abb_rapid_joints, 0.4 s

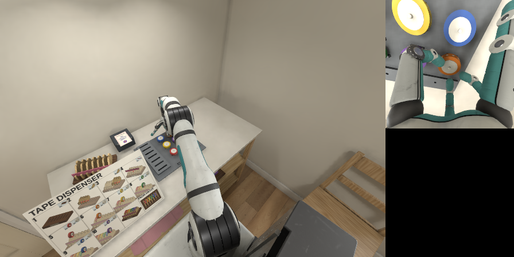R joints 24 65 52 0 63 16, 714 -288 823, -1 0 -100, 77 -64 0, 42, tips 0 -29 133, 112 -37 130, 17 23 132, -17 24 133, -111 -36 131. Torso joints 647. Base. Camera 6 129 1599, 54 -50 -68, -67 -74 0
MoveAbsJ [23.7,65.1,52.1,-0.3,63.0,16.1], vmax, fine, tool0;
g_MoveTo 42.2;
Set_thumb [0.0,-29.1,132.9];
Set_index [112.3,-36.7,129.7];
Set_middle [17.2,23.2,132.2];
Set_ring [-17.2,23.8,132.7];
Set_little [-111.3,-36.2,130.6];
Set_torso [646.7];
Set_base [0.0,0.0,0.0];

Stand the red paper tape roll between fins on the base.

MoveAbsJ [23.8,61.6,52.5,-0.3,66.2,16.1], vmax, fine, tool0;
Set_thumb [0.0,-29.0,132.9];
Set_index [112.6,-36.7,129.6];
Set_middle [17.0,23.9,132.2];
Set_ring [-17.4,23.7,133.0];
Set_little [-112.8,-37.0,129.4];
